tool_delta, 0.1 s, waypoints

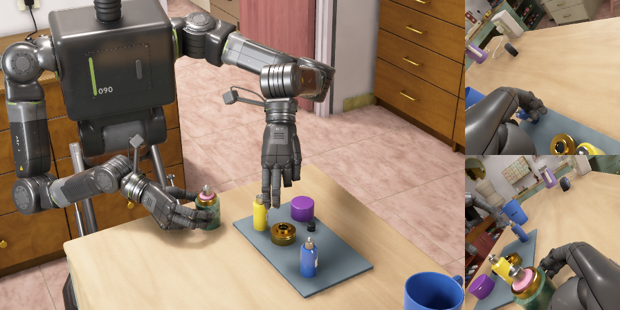R -93 802 1148, 93 35 14, 15 0 -99, 48, tips 15 12 125, 24 76 125, 6 75 125, -10 43 56, -22 42 51. L 51 719 1085, 1 100 -1, 9 1 100, 68, tips 15 -5 125, 24 -88 126, 7 -88 125, -10 -39 63, -21 -40 58. Camera 841, -2 50 86, 100 4 0

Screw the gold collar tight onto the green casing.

R501500499499500501486t502513499i499494499m500495499r500500500l501500500 L480493556499500512505t500502500i500497500m500497500r500499503l501500501
